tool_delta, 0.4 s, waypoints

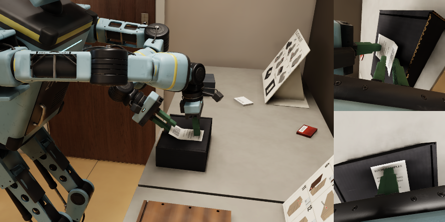R 109 580 1070, 14 99 -3, -19 0 -98, 0. L 20 567 1086, 80 57 -15, -56 82 11, 16. Base. Camera 669, 1 43 90, 100 -1 0

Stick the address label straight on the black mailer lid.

R499500506500500500501 L500497472500500500501 B500500500
